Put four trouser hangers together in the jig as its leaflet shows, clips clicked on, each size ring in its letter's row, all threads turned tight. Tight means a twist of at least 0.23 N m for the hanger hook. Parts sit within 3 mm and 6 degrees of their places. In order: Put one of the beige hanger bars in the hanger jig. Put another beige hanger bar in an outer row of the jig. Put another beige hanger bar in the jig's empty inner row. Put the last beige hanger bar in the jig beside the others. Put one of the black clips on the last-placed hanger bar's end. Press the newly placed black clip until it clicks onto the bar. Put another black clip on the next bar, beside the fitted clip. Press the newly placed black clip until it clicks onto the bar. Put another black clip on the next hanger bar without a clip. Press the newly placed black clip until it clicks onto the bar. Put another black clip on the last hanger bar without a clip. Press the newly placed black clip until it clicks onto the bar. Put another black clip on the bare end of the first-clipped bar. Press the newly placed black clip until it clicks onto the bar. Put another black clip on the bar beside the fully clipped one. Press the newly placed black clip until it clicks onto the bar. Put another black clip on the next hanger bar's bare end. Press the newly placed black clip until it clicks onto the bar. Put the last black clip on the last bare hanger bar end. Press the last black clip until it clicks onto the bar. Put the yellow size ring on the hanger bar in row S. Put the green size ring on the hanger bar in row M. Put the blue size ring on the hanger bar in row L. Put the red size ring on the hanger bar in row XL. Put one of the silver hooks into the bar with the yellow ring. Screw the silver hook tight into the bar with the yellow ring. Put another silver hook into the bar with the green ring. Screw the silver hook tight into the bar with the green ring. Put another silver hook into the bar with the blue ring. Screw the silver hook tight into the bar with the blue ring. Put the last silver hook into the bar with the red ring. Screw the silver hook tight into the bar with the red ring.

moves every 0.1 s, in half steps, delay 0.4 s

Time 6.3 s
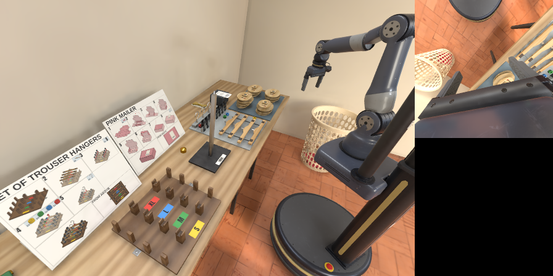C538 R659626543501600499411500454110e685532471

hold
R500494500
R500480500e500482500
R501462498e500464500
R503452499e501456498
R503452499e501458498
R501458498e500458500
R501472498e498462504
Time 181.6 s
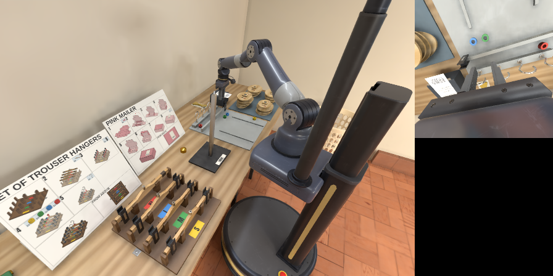C538 R534663580500600500452499412033e567572512

hold
hold
hold
hold
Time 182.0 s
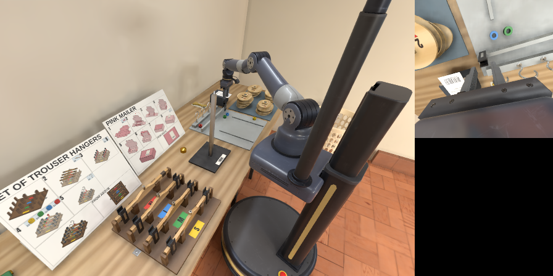C538 R540669591500600500452500412033e569583516

hold
R500498496
hold
hold
hold
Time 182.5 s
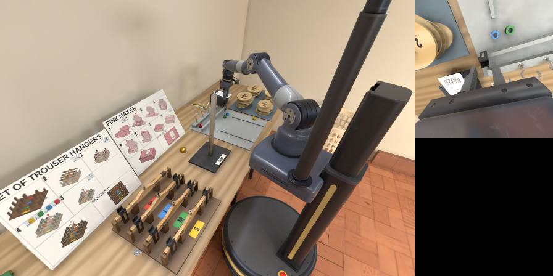C538 R540670591500600500452500412033e569583516

R501508498
R501518498
R501532498499502497500
R501540498
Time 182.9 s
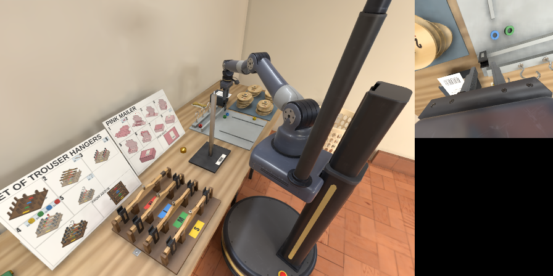C538 R540669591500600500452500412033e569582516

R501536498500500500500
R501524498
R501510498
R501502498
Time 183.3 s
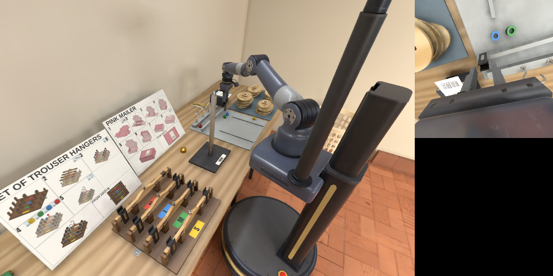C538 R540676590501600499451500413033e568587517

hold
R501498498500500500467
hold
hold
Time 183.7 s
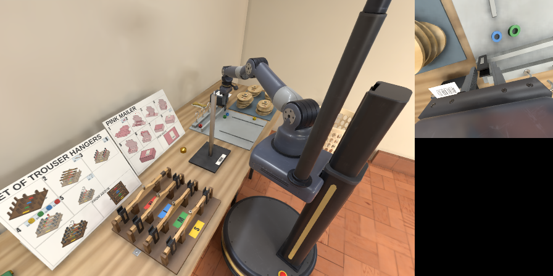C538 R540679590500600500451500413033e568589518

hold
hold
hold
R501484498
R499466497
